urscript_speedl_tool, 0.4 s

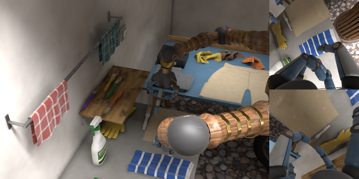R 130 1122 1460, -11 99 3, -96 -11 24, 33, tips 0 -30 164, 145 0 158, 0 23 162, -143 0 160. L 143 1107 1075, 1 88 47, 100 0 -2, 38, tips 0 30 175, -27 0 110, 0 -27 179, 12 0 140. Base. Camera 2206, -1 59 81, 100 1 0

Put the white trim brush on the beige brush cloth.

speedl(in_tool([-0.001, -0.004, 0.026, 0.01, 0.00, -0.02]), a=5) # right
rq_move(216) # right
set_thumb([0.000, 0.012, 0.001]) # right
set_index([0.000, 0.000, 0.000]) # right
set_middle([0.000, 0.000, 0.000]) # right
set_ring([-0.004, 0.000, -0.004]) # right
speedl(in_tool([0.000, 0.000, 0.000, 0.00, 0.00, 0.00]), a=5) # left
rq_move(206) # left
set_thumb([0.000, 0.000, 0.000]) # left
set_index([0.000, 0.000, 0.000]) # left
set_middle([0.000, 0.000, 0.000]) # left
set_ring([0.000, 0.000, 0.000]) # left
set_base([0.000, 0.000, 0.000])
